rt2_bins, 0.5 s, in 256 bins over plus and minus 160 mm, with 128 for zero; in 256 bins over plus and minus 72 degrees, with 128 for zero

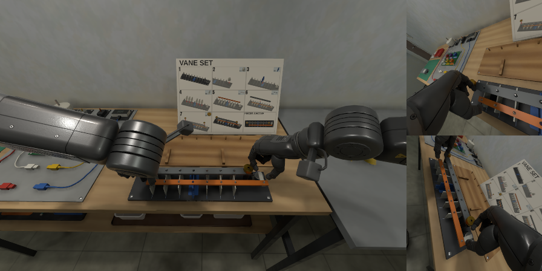R 429 -163 901, 1 0 -100, 72 69 1, 15, tips 15 21 124, 17 58 123, 6 44 74, -10 40 66, -22 39 59. L 410 154 902, 0 0 -100, -72 -70 0, 22, tips 15 -21 125, 16 -71 126, 6 -44 74, -10 -40 66, -21 -40 59. Base. Head 0 32. Camera 169 -2 1265, 74 0 -67, 0 -100 0

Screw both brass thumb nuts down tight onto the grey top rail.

0 125 125 128 128 128 128 190 128 128 128 126 139 130 128 128 128 128 128 128 128 128 128 126 137 128 128 128 128 190 128 128 128 127 127 128 128 128 128 128 128 128 128 128 128 128 128 128 128 128
